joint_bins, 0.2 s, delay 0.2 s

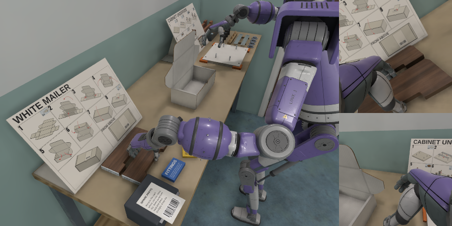R joints 19 71 -1 122 78 -46 41, 448 -243 971, 0 57 -82, 100 -1 0, 73, tips 15 3 124, 21 91 125, 4 91 125, -13 91 122. L joints 20 48 16 87 61 -59 -15, 453 485 816, 1 -7 -100, -100 1 -1, 60, tips 15 -7 124, 21 -82 126, 4 -82 126, -12 -81 121. Torso joints 444. Base. Camera 139 931 1455, 34 -70 -63, -90 -43 -1

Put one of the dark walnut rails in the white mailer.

127 128 128 128 128 128 128 193 128 128 128 128 128 128 128 128 128 128 128 128 128 128 128 128 128 128 128 115 128 120 126 127 136 127 128 134 127 128 129 128 128 128 128 128
